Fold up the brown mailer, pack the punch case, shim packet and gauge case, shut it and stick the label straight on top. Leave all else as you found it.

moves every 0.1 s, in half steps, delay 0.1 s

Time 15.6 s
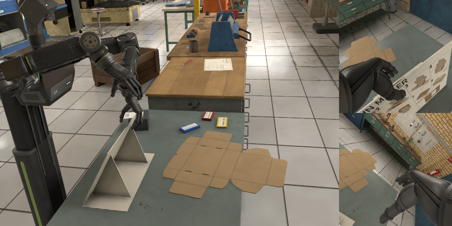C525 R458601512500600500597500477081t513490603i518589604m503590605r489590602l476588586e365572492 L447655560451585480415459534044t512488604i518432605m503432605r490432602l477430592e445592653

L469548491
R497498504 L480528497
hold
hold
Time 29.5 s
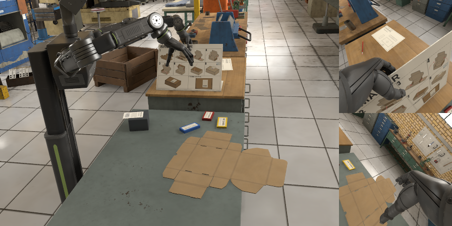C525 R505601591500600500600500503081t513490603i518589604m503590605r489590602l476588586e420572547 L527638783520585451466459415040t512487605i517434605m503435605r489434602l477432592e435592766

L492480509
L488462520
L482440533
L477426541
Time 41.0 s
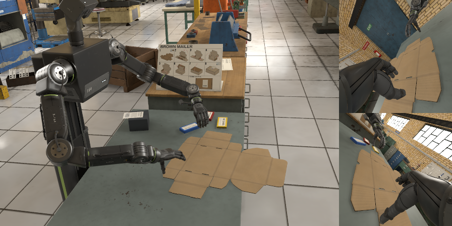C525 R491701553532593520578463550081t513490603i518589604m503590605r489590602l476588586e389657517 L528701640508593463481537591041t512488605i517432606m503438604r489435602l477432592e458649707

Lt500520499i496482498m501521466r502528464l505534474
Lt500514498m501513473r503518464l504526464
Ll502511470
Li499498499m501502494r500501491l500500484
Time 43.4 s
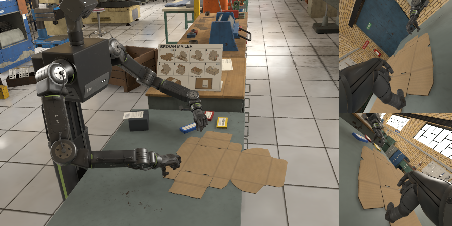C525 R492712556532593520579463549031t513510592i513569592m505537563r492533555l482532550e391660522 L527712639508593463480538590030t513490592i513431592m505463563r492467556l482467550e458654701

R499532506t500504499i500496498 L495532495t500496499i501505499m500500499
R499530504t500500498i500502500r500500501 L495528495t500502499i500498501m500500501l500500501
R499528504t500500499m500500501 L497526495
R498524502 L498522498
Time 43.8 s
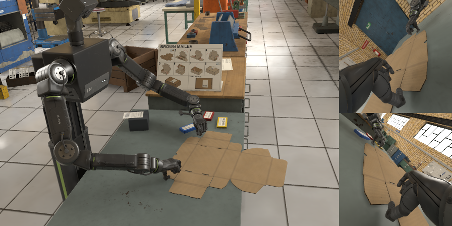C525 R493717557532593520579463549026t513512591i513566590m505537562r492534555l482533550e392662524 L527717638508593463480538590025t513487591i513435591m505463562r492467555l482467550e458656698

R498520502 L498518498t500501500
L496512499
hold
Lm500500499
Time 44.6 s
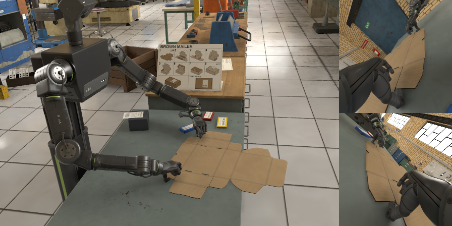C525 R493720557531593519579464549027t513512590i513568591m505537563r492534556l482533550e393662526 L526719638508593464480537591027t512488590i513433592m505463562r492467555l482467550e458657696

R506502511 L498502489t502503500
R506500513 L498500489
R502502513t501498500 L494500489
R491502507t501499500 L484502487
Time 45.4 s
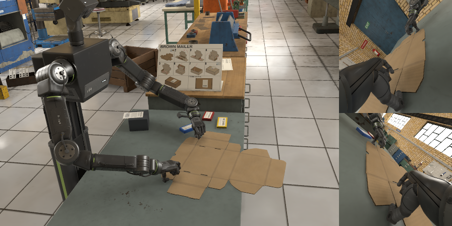C525 R490719557531593519579464549031t510509591i513568591m505537563r492534556l482533550e390662524 L523719635508593464480537591030t510491591i513433592m505463562r492467555l482467550e455657699

R421502476t506501499 L416502467e460500534
R422502480t506501499 L416502469t507497499
R422502484t507501499 L415502473
R423502489t507502499 L415502475t507497499
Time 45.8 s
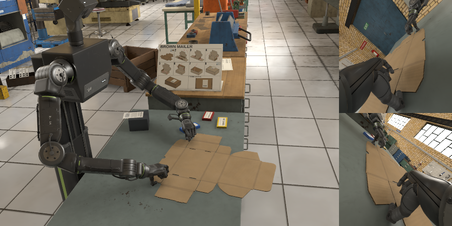C525 R477719552532593519579463549030t511510591i513568591m505537563r492534556l482533550e378660519 L510719630508593464480537591030t510491591i513433592m505463562r492467555l482467550e448657705

R422502493 L417502477t507497499
R421502497 L416502481
R423502499t507502499 L416502483t508497499
R425502501 L415502485
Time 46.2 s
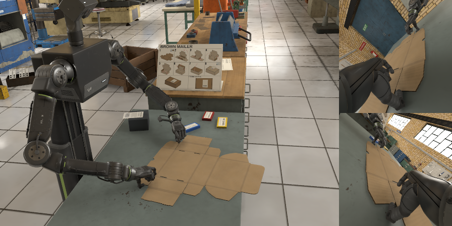C525 R463719549532593519579463549029t512510591i513568591m505537563r492534556l482533550e366656516 L496719627508593464481537591029t511490591i513433592m505463562r492467555l482467550e442656711

R428502506t507502499 L419502488
R438502508 L431502490t508497498
R454502508 L445502490
R474502510t508503499 L465502492
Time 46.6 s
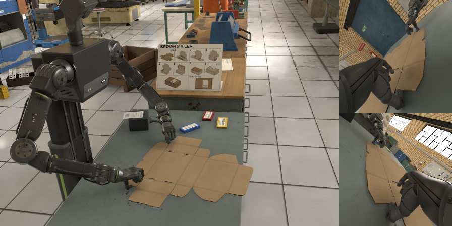C525 R450719548532593519579463550030t512510591i513568591m505537563r492534556l482533550e356652515 L484719627508593464481537591029t512489591i513433592m505463562r492467555l482467550e437654715

R488502508 Lt509497498
Lt509497498
hold
Rt509503498
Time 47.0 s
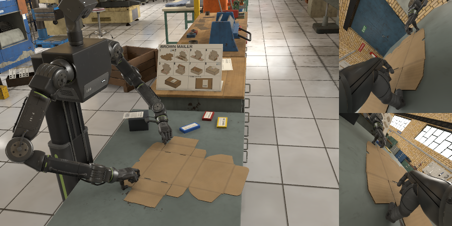C525 R447719548531593519579463550029t512511591i513568591m505537563r492534556l482533550e353651515 L481719627508593464481537591029t512489591i513433592m505463562r492467555l482467550e435653716

hold
R502500511 L492500490
R504500511 L494500489
R504496511 L494496489t509497498
R504490513 L494490489e508496501
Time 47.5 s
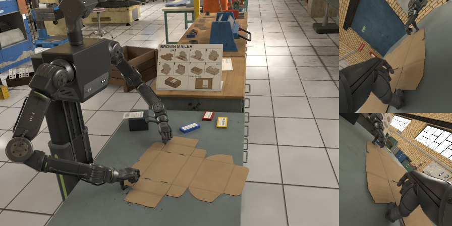C525 R447719547531593519579464550029t513511591i513568591m505537563r492534556l482533550e353651515 L481719627508593464481537591029t513489591i513433592m505463562r492467555l482467550e436653716

R504486513 L492486488
R504480515 L492480486
R505472519e507482481 L491472484
R506464523t508504497e513476474 L487464480t508496498
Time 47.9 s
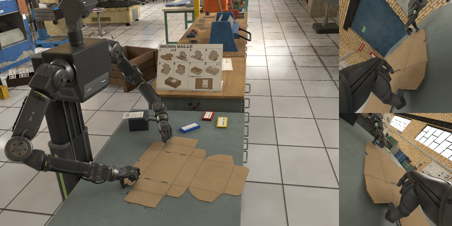C525 R447717548531593519579464550030t513510591i513568591m505537563r492534556l482533550e353649513 L481717626508593464481537591029t513490591i513433592m505463562r492467555l482467550e437651717

R509458530504502499500t508505497e517474472 L484458473t507496498
R514456539 L482458464
R518460550 L477460455t507496498
R523466557t507503498 L475468447
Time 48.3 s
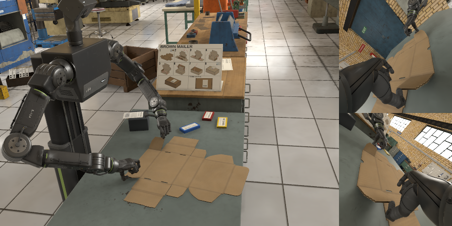C525 R448708551531593519578463550026t513514590i513568591m505537563r492534556l482533550e355644508 L479708623508593465481536591027t513487590i513433592m505463562r492467555l482467550e440648720

R528478564t506499499 L474478439t506500499
R529490566t504496501 L473488434t505503500
R529510570t503493502 L468510427t503506501
R528530574t502491502 L466530425t502508502
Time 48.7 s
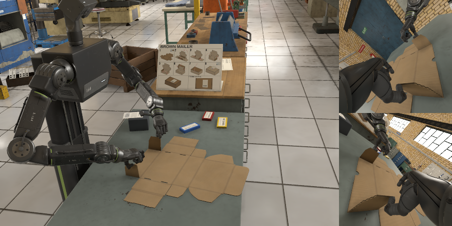C525 R453704562531593520579463549022t518518588i513568591m505537563r492534556l482533550e355651514 L475703613508593464480537591021t518481588i513433592m505463562r492467555l482467550e437654715

R530538574t501493501 L466540425t501508501
R527544570t500495500 L469544432t500505500
R521548556t499496500 L473548445t499504500
R515548541t498498499 L481548460t498502500
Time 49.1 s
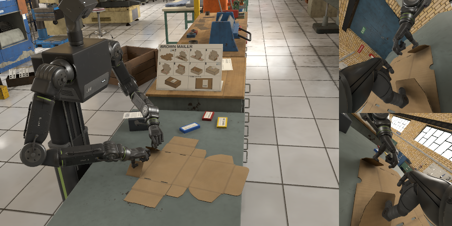C525 R459712575532593520579463549031t519509591i513568591m505537563r492534556l482533550e360664529 L469712599508593463480537591030t518491591i513433592m505463562r492467555l482467550e430666701

R508532522t497499499 L489534480t497501499
R501508508t496500499 L495510493t496500499
R496470497t495500499 L501470504t496500499
R492436488t495501499 L504434513t497500499
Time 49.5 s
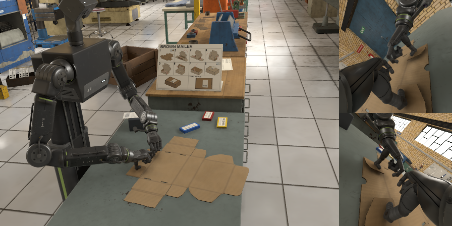C525 R460715578532593520579462549031t515509591i513568591m505537563r492534556l482533550e362666532 L468716596508593463480537591030t515491591i513433592m505463562r492467555l482467550e429667698

R488408478 L508406526t498499499
R484398465t498501499 L512398539e505476541
R477402447t501501500 L519402554t500499500
R475416431 L532418564
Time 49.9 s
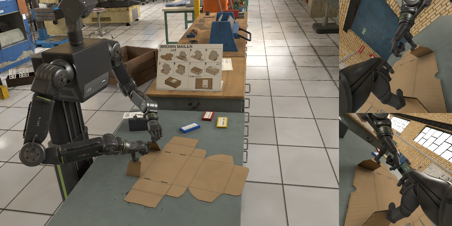C525 R458700573532593520579462549029t511511590i513568591m505537563r492534556l482533550e358663528 L470700601508593463480538590029t512489590i513433592m505463562r492467555l482467550e429665703

R490444417500502500500t502500500 L552446566500498500500
R510472406500504500500 L573472559500494500500
R532494400500506500500e517454448 L593494549500492500500
R544510398500508500500 L605508540500492500500
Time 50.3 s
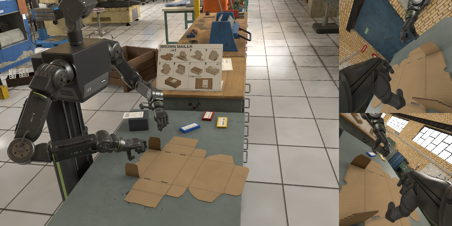C525 R457691558532593519580463548029t513511591i513568591m505537563r492534556l482533550e355652515 L480691612509593464478537590029t513489591i513433592m505463562r492467555l482467550e436656713

R557520402500510500500 L611520527500492500500e551488488
R566528410500510500500 L611528515500492500500e546506471
R574536422500508500500 L607536502498492498500
R579542430498508500500 L605542494500492498500
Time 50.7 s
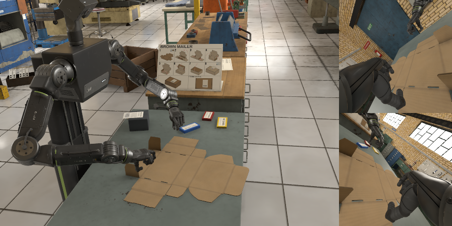C525 R468695541533593518582463543029t513511591i513568591m505537563r492534556l482533550e362649510 L499695616510593464474537589029t513489591i513433592m505463562r492467555l482467550e445653712

R584548437498508500500 L602546485500490498500
R585550446498510500500 L599550479500490500500
R581550455498510500500 L590550473500490498500
R576546462498510498500 L580546471500492498500
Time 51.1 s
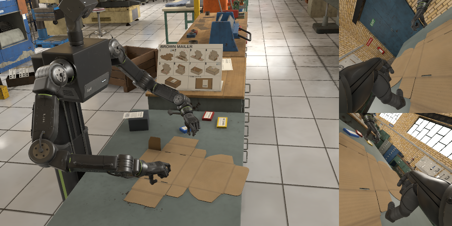C525 R483703530533593517584463539029t513511591i513568591m505537563r492534556l482533550e376654513 L518704613511593464469538587029t513489591i513433592m505463562r492467555l482467550e453657701

R562540472498508498500 L561540474502492498500
R546530482498508500500 L544530479502492498500
R526518492 L522518488
hold
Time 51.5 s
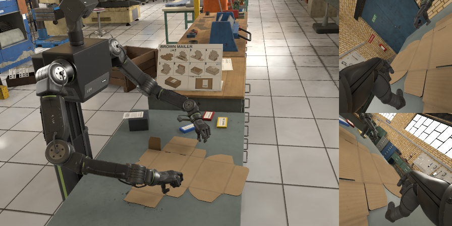C525 R494710525535593515586462535029t513511591i513568591m505537563r492534556l482533550e388658519 L529710609513593465465537586029t513489591i513433592m505463562r492467555l482467550e459660688

hold
hold
hold
L500500500
hold
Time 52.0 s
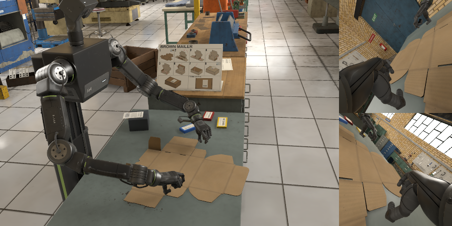C525 R495711525535593514586463535029t513511591i513568591m505537563r492534556l482533550e390658519 L530711609514593465465537586029t513489591i513433592m505463562r492467555l482467550e459660686

R500500502 L500500500
hold
hold
R498502502 L500502500
R499524504 L498524498
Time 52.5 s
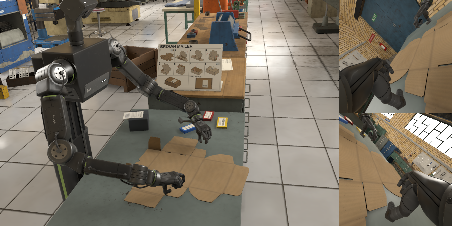C525 R495711525535593514586463535029t513511591i513568591m505537563r492534556l482533550e390659520 L530711609514593466465537586029t513489591i513433592m505463562r492467555l482467550e459661686

R499546506 L497544495
R501548506 L495548493
R501538506 L495538493
R501520508 L495520493500500500500
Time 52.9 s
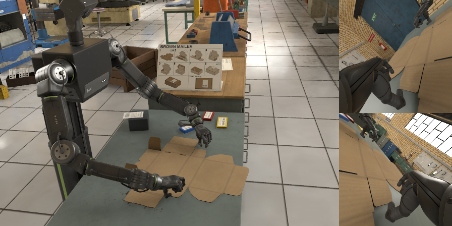C525 R495717526535593514586463535029t513511591i513568591m505537563r492534556l482533550e392661523 L530717608514593465465537586029t513489591i513433592m505463562r492467555l482467550e459662682

R502506513 L493508491
R502502513 L493502491t501500500
R504502513 L496502489
R504498511 L495498491
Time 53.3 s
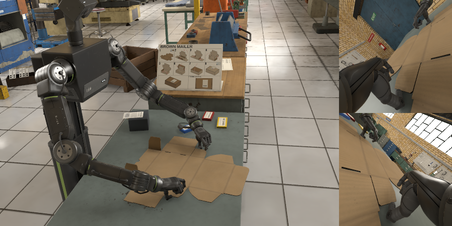C525 R495719527535593514586463535029t511511590i513568591m505537563r492534556l482533550e394661525 L529719607514593466465537586029t510489591i513433592m505463562r492467555l482467550e459663680

R505494509t504501500 L495494491t505499500
R503488509t505501500 L497488493
R503480509t506502500 L495480493
R502470513502502498500t508502499 L492470490t507498499
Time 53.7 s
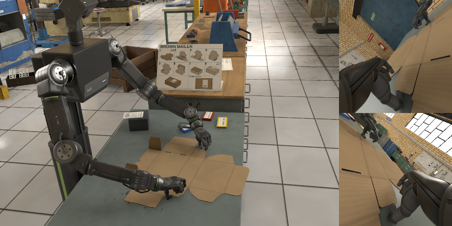C525 R496719527534593513586463535030t509510591i513568591m505537563r492534556l482533550e393661524 L529719606514593466465537586030t509490591i513433592m505463562r492467555l482467550e459663680

R503460517t508503499 L488462486
R506454525t509503499 L488456478t508497499
R510454534t509503499 L485454469t509497499
R517456544t510503499 L481456458t510497499
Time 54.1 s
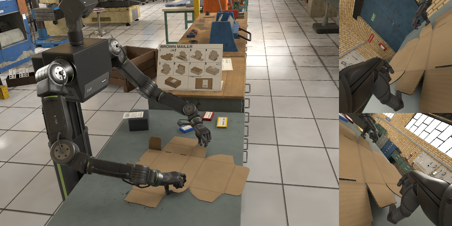C525 R496712528535593513586463535030t509510591i513568591m505537563r492534556l482533550e391660521 L529713605514593466466537586030t509490591i513433592m505463562r492467555l482467550e459661683

R521462552t511502499 L476462449
R526472563 L474472439t511498499
R529488570t510499500 L471486432t510500499
R530510574 L468510427t508503500
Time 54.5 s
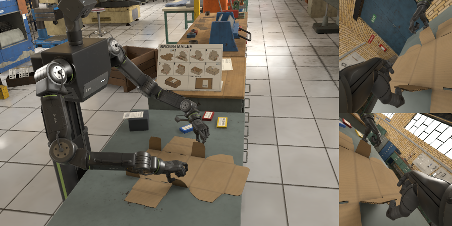C525 R499704535535593513586463535025t513515589i513568591m505537563r492534556l482533550e393658520 L526704598514593466466537586024t513485589i513433592m505463562r492467555l482467550e461661683

R529532576t506494501 L466532425t506506501
R531538576t503494501 L466538425t504505501
R524540573t499496500 L465540431t499504501
R518546560t497497500 L469546444t497503500
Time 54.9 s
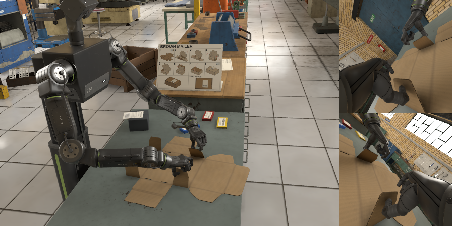C525 R505708548534593514586463534028t521512590i513568591m505537563r492534556l482533550e398662527 L521708585514593466465537586027t521488590i513433592m505463562r492467555l482467550e459664675

R513548543t496498500 L479548460t496502500
R508536524t496499500 L490536478t497501500
R503512509 L495512491
R498472498t497500499 L499472504t497500500
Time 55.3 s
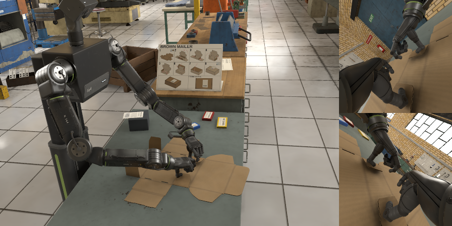C525 R508716557535593514586462534031t517509591i513568591m505537563r492534556l482533550e402664534 L517716577514593465465537586030t517490591i513433592m505463562r492467555l482467550e458666667

R494438489t497501499 L502438513t497500499
R488408478 L508408524t497500499
R483396467 L512396535t498499499
R476400449 L519400552t499499500
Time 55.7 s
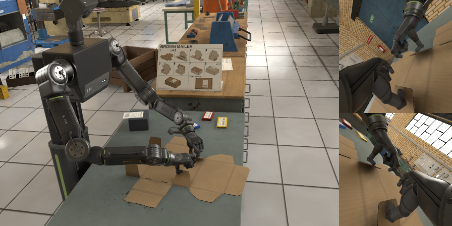C525 R508708555535593514586462534029t513511591i513568591m505537563r492534556l482533550e400664531 L518708578514593465465537586030t514490591i513433592m505463562r492467555l482467550e458665670

R468414436 L523414569
R449444430500496500500 L516444586500504500500
R431472431500494500500 L503472600500506500500
R412494432500492500500 L487494609498508500500
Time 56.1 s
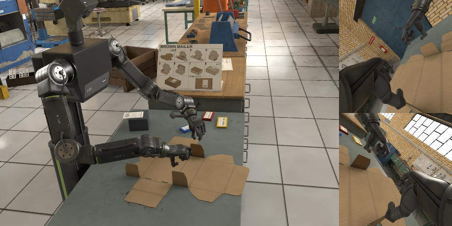C525 R502692545535593514586462534029t513511590i513568591m505537563r492534556l482533550e394659522 L521692589514593466465537586029t513489591i513433592m505463562r492467555l482467550e460661682

R402504434500490500500 L478504614498508502500
R397514440502490500500 L470516617500508502500
R394524445502492500500 L466524614500508502500
R393532451502492500500 L461532611500508500500
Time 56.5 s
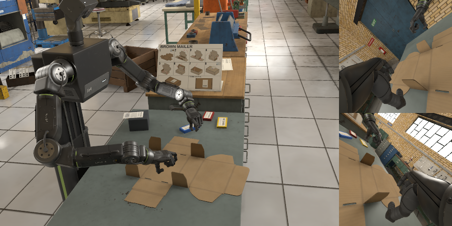C525 R486692533534593515584462539029t513511590i513568591m505537563r492534556l482533550e379653512 L518692609513593464469538587029t513489591i513433592m505463562r492467555l482467550e456656699

R391540459500492500500 L453540606500510500500
R392548467500492500500 L448548601500508500500
R393554475500492502500 L443552594500508500500
R400556481500492502500 L443556585500508500500
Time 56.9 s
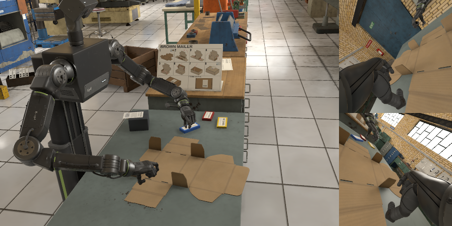C525 R467699526534592517582462543029t513511590i513568591m505537563r492534556l482533550e363648509 L511699628511593464474538589029t513489591i513433592m505463562r492467555l482467550e447652712

R409554486500492500500 L444554576500508500500
R424548493500492500500 L453548559502508502500
R442538496500492500500 L462540544502508502500
R466524498 L477526526
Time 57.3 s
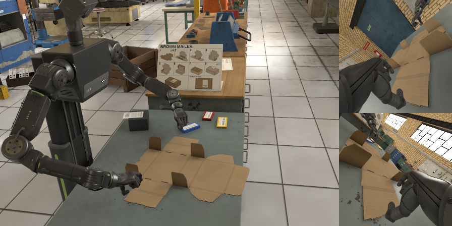C525 R451708523533592519580462547029t513511590i513568591m505537563r492534556l482533550e352648513 L501708641509592463478538590029t513489591i513433592m505463562r492467555l482467550e437651718

R484512499
hold
hold
hold
